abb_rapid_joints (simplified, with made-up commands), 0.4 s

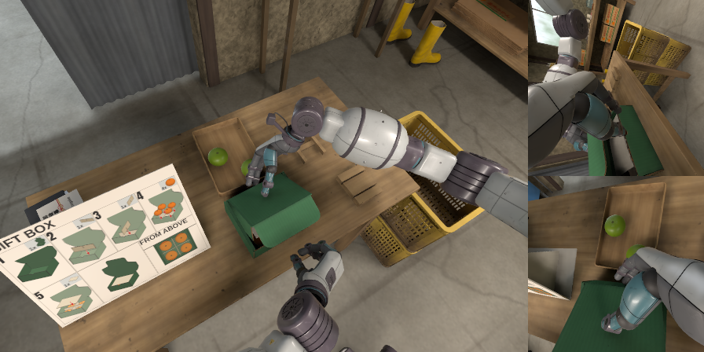R joints 56 31 -44 84 70 -78 69, 724 -66 101, -40 72 -56, 71 -14 -69, 85, tips 21 5 153, 30 111 155, 6 110 154. L joints 66 51 -85 134 29 -41 -19, 485 -10 136, 64 -12 -76, 18 98 0, 13, tips 21 -36 156, 30 -84 159, 7 -55 140. Torso joints 536. Base. Camera 424 229 910, 34 -35 -87, -66 -75 5
T_ROB_R: MoveAbsJ [56.4,31.1,-43.6,83.8,70.0,-77.7,69.1], v10, fine, tool0;
T_ROB_R: g_MoveTo 84.8;
T_ROB_R: Set_thumb [21.5,5.4,153.1];
T_ROB_R: Set_index [29.5,111.0,154.6];
T_ROB_R: Set_middle [6.0,110.3,154.1];
T_ROB_L: MoveAbsJ [66.4,51.0,-85.1,134.0,28.5,-41.3,-19.4], v10, fine, tool0;
T_ROB_L: g_MoveTo 12.9;
T_ROB_L: Set_thumb [21.0,-35.9,155.8];
T_ROB_L: Set_index [30.0,-83.6,159.1];
T_ROB_L: Set_middle [7.0,-54.9,139.7];
Set_torso [535.8];
Set_base [0.0,0.0,0.0];

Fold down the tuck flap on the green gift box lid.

T_ROB_R: g_MoveTo 84.7;
T_ROB_R: Set_thumb [21.0,5.8,153.1];
T_ROB_R: Set_index [29.5,110.4,153.9];
T_ROB_R: Set_middle [6.1,110.5,154.1];
T_ROB_L: g_MoveTo 84.0;
T_ROB_L: Set_thumb [21.9,13.8,152.1];
T_ROB_L: Set_index [22.1,-129.6,153.1];
T_ROB_L: Set_middle [8.2,-54.0,92.5];
Set_base [0.0,-0.1,0.0];
